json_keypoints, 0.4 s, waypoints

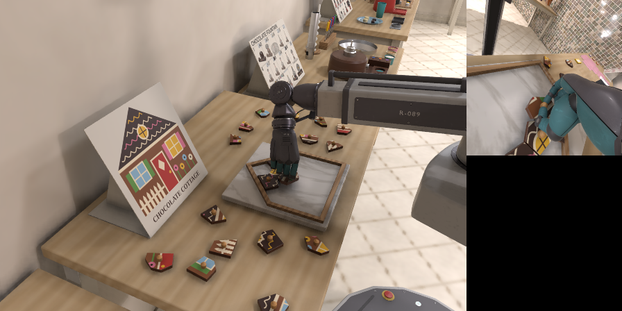R 442 253 45, -1 -1 -100, -75 67 0, 0, tips 18 36 104, 19 58 104, 7 32 70, -8 28 65, -17 31 57. Base. Camera -98 1014 721, 59 -59 -55, -69 -72 4
{"arm": {"points": [442.6, 254.9, 164.9, 449.4, 246.6, 45.0, 434.5, 259.9, 44.9], "thumb": [17.8, 35.8, 104.2], "index": [18.9, 58.3, 103.8], "middle": [7.1, 31.6, 70.5], "ring": [-7.8, 28.4, 64.9], "little": [-16.8, 31.0, 56.8]}, "base": [0.0, 0.0, 0.000]}

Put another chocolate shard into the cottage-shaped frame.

{"arm": {"points": [442.8, 254.9, 160.9, 449.4, 246.6, 41.0, 434.5, 259.9, 40.9], "thumb": [18.3, 39.0, 101.5], "index": [20.0, 52.3, 100.6], "middle": [7.0, 31.4, 71.0], "ring": [-7.9, 28.7, 64.1], "little": [-16.4, 31.0, 57.4]}}
